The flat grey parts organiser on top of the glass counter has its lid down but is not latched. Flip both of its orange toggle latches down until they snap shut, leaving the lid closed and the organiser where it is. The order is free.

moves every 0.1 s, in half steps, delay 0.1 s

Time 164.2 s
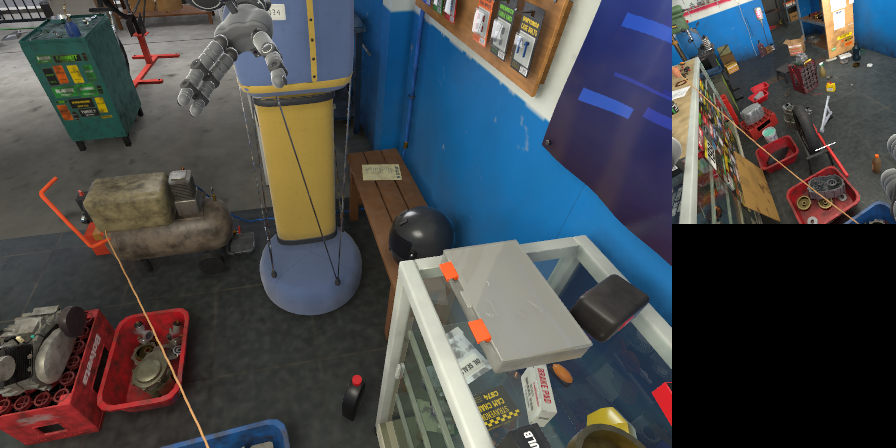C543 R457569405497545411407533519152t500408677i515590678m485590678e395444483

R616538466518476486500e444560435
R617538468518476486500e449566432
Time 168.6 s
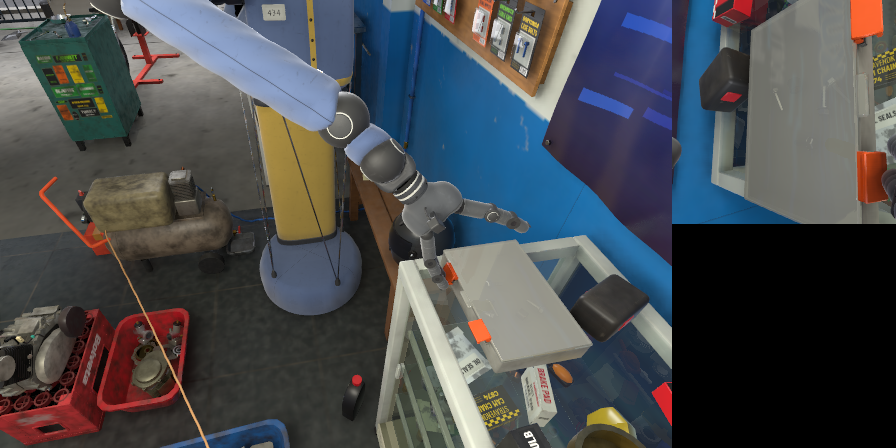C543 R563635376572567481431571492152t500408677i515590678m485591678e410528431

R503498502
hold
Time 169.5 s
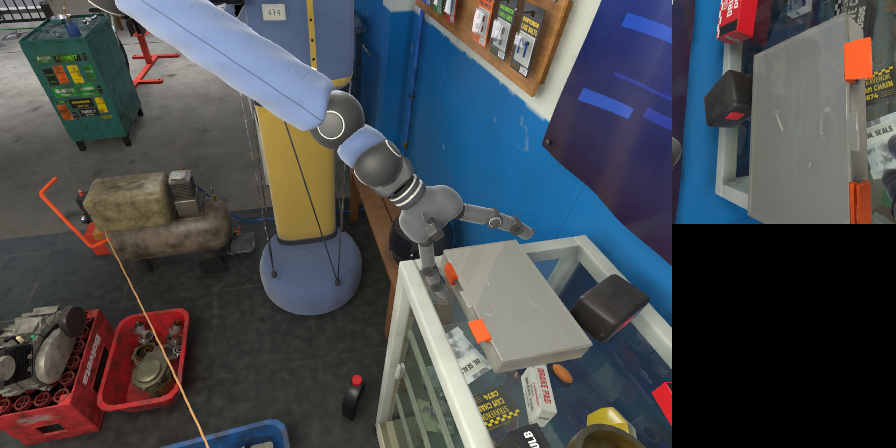C543 R559628363572566481431572492152t500408677i515590678m485591678e410527431

R512472420
R511478425498502499500
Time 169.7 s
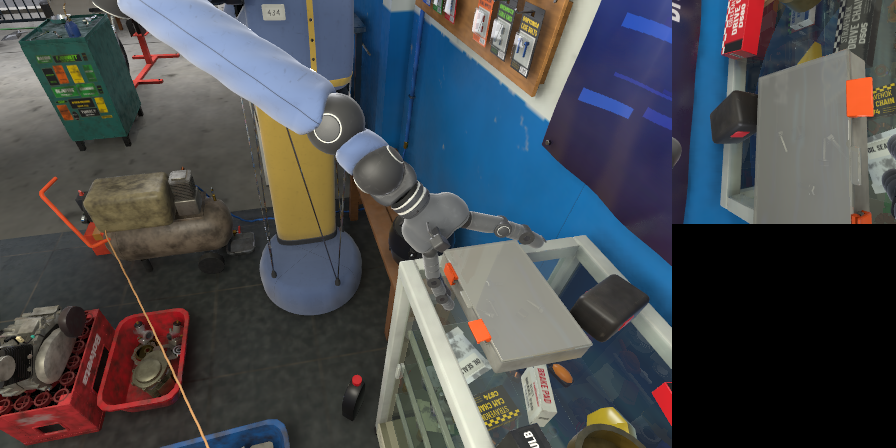C543 R560625354573566481432573492152t500408677i515590678m485591678e414529431

R510484439
R507488455
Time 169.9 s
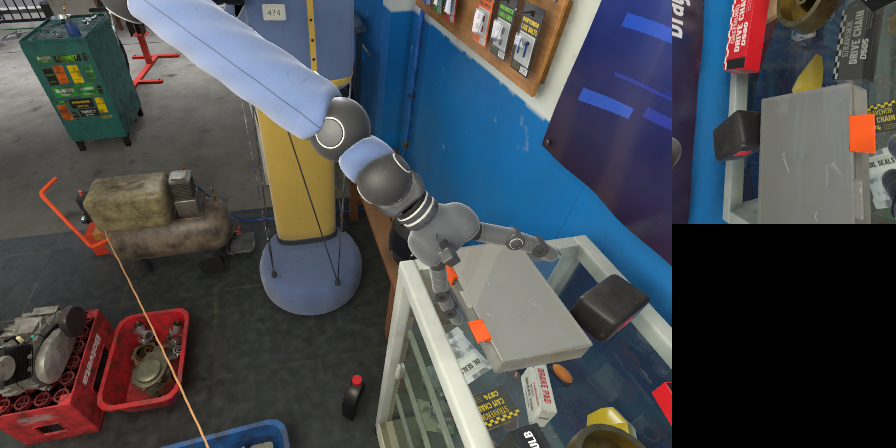C543 R561624345573566481432573492152t500408677i515590678m485591678e418531431

R506492479
R502496497
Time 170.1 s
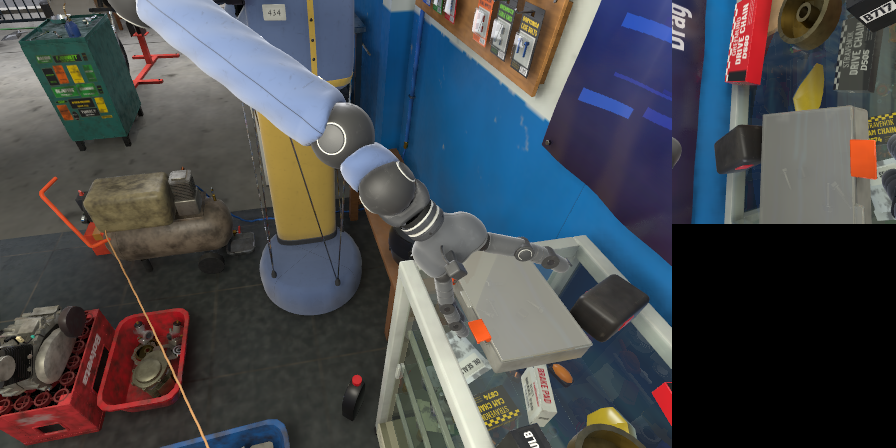C543 R562623341573566481432573492152t500408677i515590678m485591678e420532432

hold
R500498503498500499500
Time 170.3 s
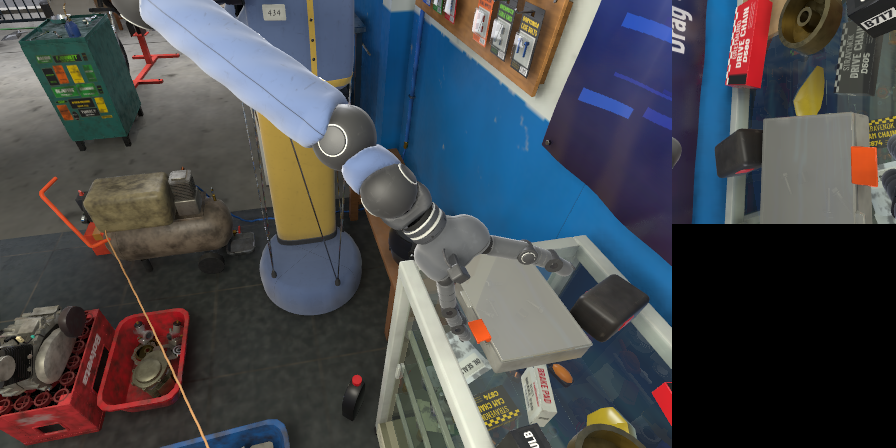C543 R562623341573566480432573492152t500408677i515590678m485591678e420532432

R502498504
R505500504
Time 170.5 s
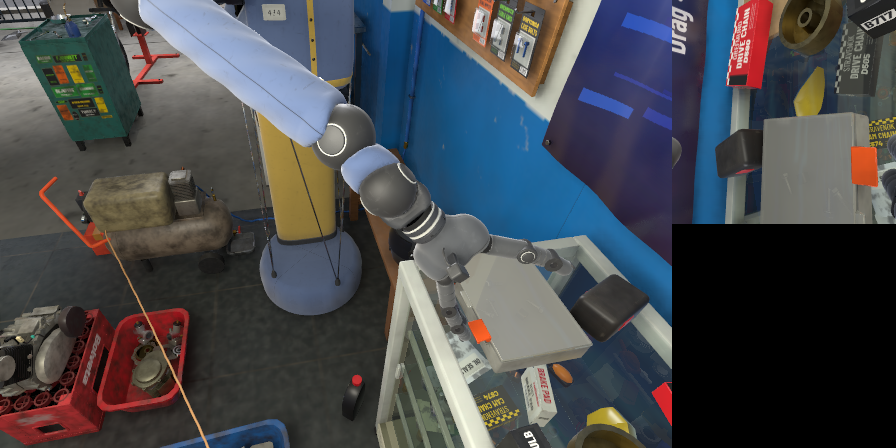C543 R562623341573565480432573491152t500408677i515590678m485591678e420532431

R519510505
R534520509
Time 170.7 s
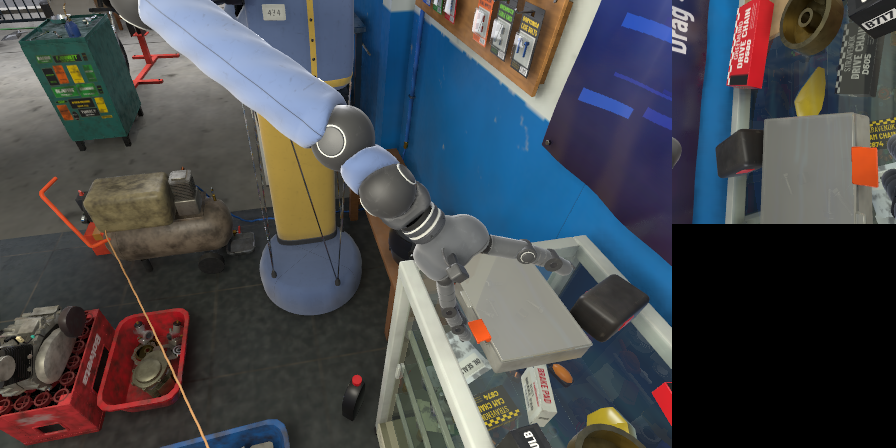C543 R562623341573565480432573491152t500408677i515590678m485591678e421533431

R533528510
R519528508498502499500
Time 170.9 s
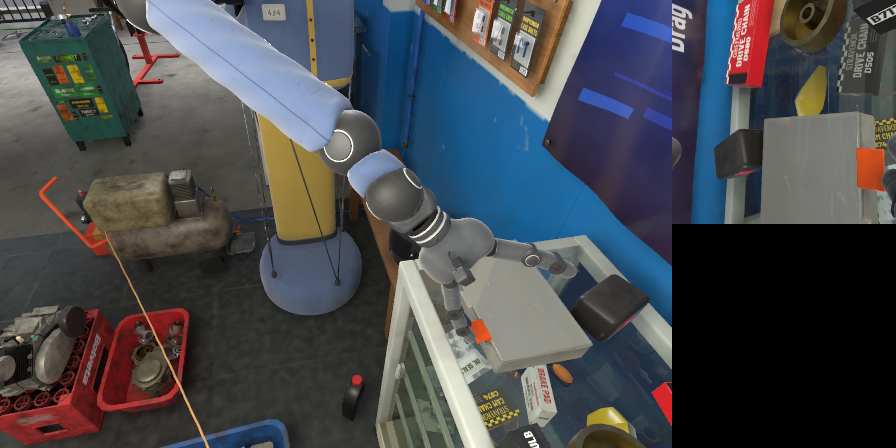C543 R566626341573565481432573491152t500408677i515590678m485591678e425536432

R506528505
R502526504
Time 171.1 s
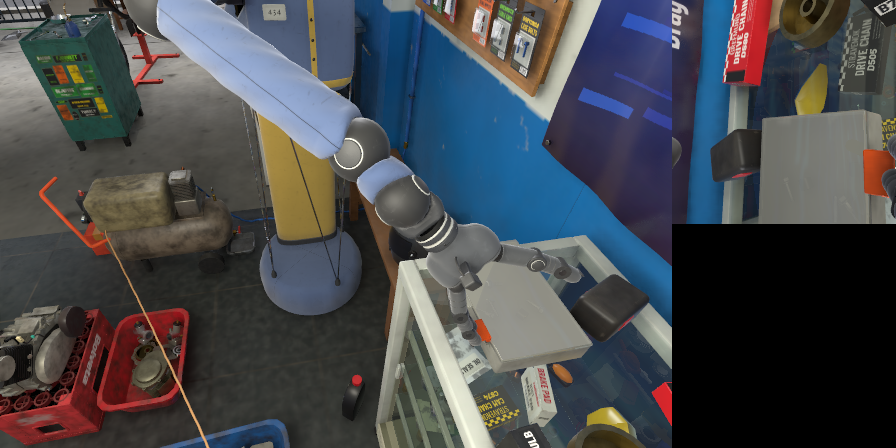C543 R568630342573565480433573492152t500408677i515590678m485591678e425538431

R505520504
R508516503
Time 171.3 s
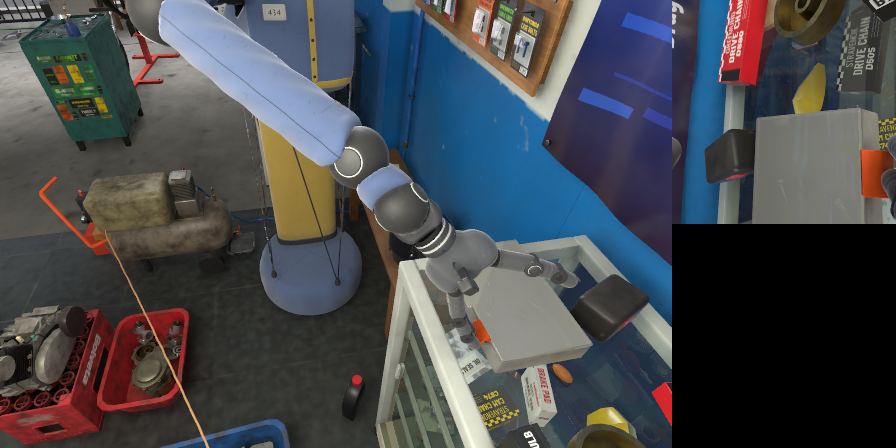C543 R568633342573565480433573492152t500408677i515590678m485590678e426540431

R511510506
R511506506
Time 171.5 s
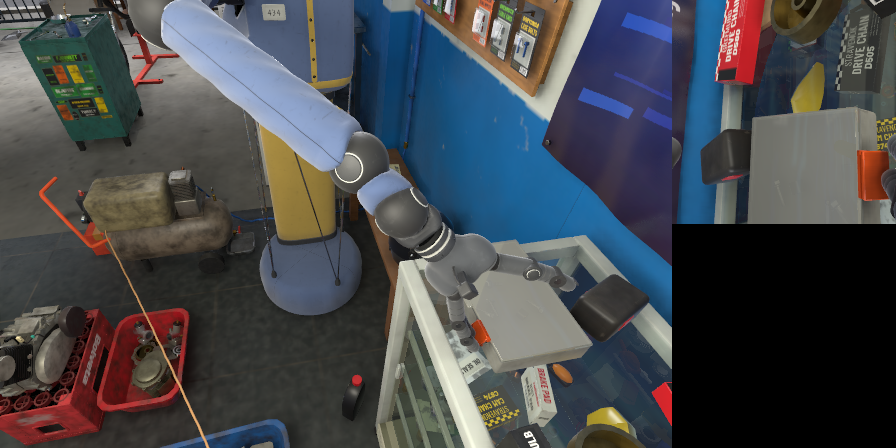C543 R568634342573565480433573492152t500408677i515590678m485590678e426541431

hold
R503498502
